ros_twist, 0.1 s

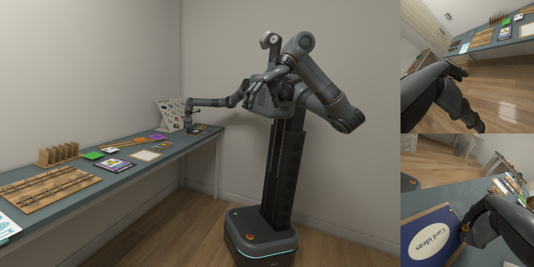R 446 -491 835, 0 1 -100, 36 93 1, 11, tips 16 32 123, 25 62 125, 6 58 123, -13 40 65. L 385 468 1175, 0 0 -100, -100 0 0, 96, tips 17 13 122, 29 -106 123, 6 -107 125, -18 -107 121. Base. Camera 764 1084 1257, -25 -93 -27, -97 25 3

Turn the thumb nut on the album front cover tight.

right_twist: {linear: {x: -0.008, y: -0.004, z: -0.001}, angular: {x: 0.00, y: 0.00, z: -1.33}}
right_gripper: {position: 0.000}
right_thumb: {thumb_x: 0.002, thumb_y: 0.013, thumb_z: -0.007}
right_index: {index_x: -0.001, index_y: -0.020, index_z: -0.009}
right_middle: {middle_x: 0.000, middle_y: 0.000, middle_z: 0.000}
right_ring: {ring_x: 0.000, ring_y: 0.000, ring_z: -0.014}
left_twist: {linear: {x: 0.000, y: 0.000, z: 0.000}, angular: {x: 0.00, y: 0.00, z: 0.00}}
left_gripper: {position: 0.096}
left_thumb: {thumb_x: 0.000, thumb_y: 0.000, thumb_z: 0.000}
left_index: {index_x: 0.000, index_y: 0.000, index_z: 0.000}
left_middle: {middle_x: 0.000, middle_y: 0.000, middle_z: 0.000}
left_ring: {ring_x: 0.000, ring_y: 0.000, ring_z: 0.000}
cmd_vel: {linear: {x: 0.000, y: 0.000}, angular: {z: 0.00}}
